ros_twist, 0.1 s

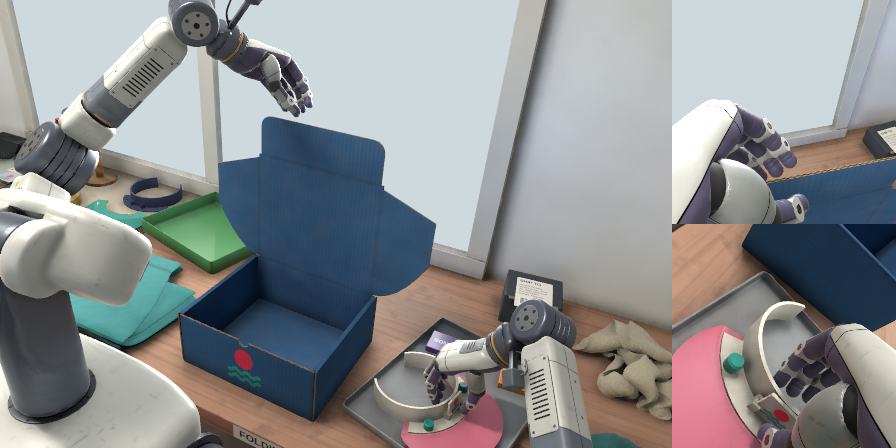R 504 -333 46, 0 0 -100, 1 100 0, 33, tips 15 23 124, 21 71 125, 4 71 126, -12 71 122, -28 73 109. L 610 38 469, 7 -60 -80, -100 -6 -3, 23, tips 15 -28 124, 21 -66 125, 4 -66 125, -12 -66 122, -27 -68 109. Camera -184 -413 739, 80 37 -48, 45 -89 6

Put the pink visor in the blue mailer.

right_twist: {linear: {x: 0.000, y: 0.000, z: 0.000}, angular: {x: 0.00, y: 0.00, z: 0.00}}
right_gripper: {position: 0.023}
right_thumb: {thumb_x: 0.000, thumb_y: 0.000, thumb_z: 0.000}
right_index: {index_x: 0.000, index_y: 0.000, index_z: 0.000}
right_middle: {middle_x: 0.000, middle_y: 0.000, middle_z: 0.000}
right_ring: {ring_x: 0.000, ring_y: 0.000, ring_z: 0.000}
right_little: {little_x: 0.000, little_y: 0.000, little_z: 0.000}
left_twist: {linear: {x: 0.000, y: 0.000, z: 0.000}, angular: {x: 0.00, y: 0.00, z: 0.00}}
left_gripper: {position: 0.023}
left_thumb: {thumb_x: 0.000, thumb_y: 0.000, thumb_z: 0.000}
left_index: {index_x: 0.000, index_y: 0.000, index_z: 0.000}
left_middle: {middle_x: 0.000, middle_y: 0.000, middle_z: 0.000}
left_ring: {ring_x: 0.000, ring_y: 0.000, ring_z: 0.000}
left_little: {little_x: 0.000, little_y: 0.000, little_z: 0.000}
